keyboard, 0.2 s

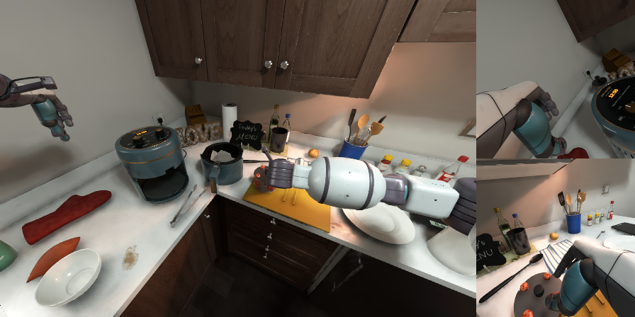R 176 494 571, -26 78 57, 91 -1 42, 24, tips 22 27 153, 23 87 154, 9 54 88. L -549 217 461, -13 97 21, 51 25 -82, 49, tips 22 -23 153, 30 -93 154, 6 -93 154. Base. Head 0 36. Camera 1547, 0 59 81, 100 0 0

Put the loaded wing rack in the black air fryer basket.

R> d2 r6 w10 k3 q11 l2 x1 thumb 0 1 0 middle 0 0 3 L> x1
